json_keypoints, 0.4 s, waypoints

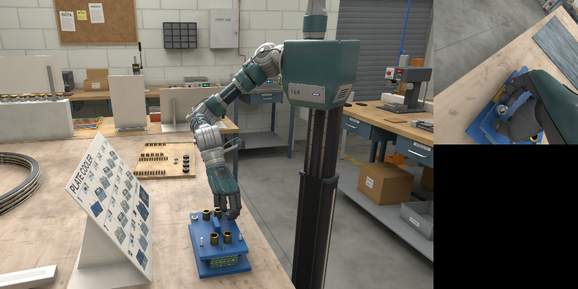R 463 -3 73, 1 0 -100, 33 94 0, 29, tips 15 24 124, 23 69 125, 6 67 126, -10 41 63, -22 41 57. Base. Camera 1042 529 545, -67 -67 -32, -71 71 0
{"arm": {"points": [462.0, -2.3, 192.7, 454.6, -25.9, 72.7, 470.9, 20.4, 72.6], "thumb": [15.0, 24.1, 124.4], "index": [23.3, 69.4, 125.5], "middle": [6.1, 67.1, 125.5], "ring": [-9.7, 41.0, 62.7], "little": [-21.8, 40.5, 57.0]}, "base": [0.0, 0.0, 0.000]}

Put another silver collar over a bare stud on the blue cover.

{"arm": {"points": [451.1, -31.7, 240.2, 441.3, -53.6, 120.2, 461.8, -10.2, 120.2], "thumb": [15.0, 25.3, 124.9], "index": [23.3, 68.4, 125.5], "middle": [6.1, 67.2, 125.5], "ring": [-9.6, 41.0, 65.5], "little": [-21.8, 39.5, 58.8]}}
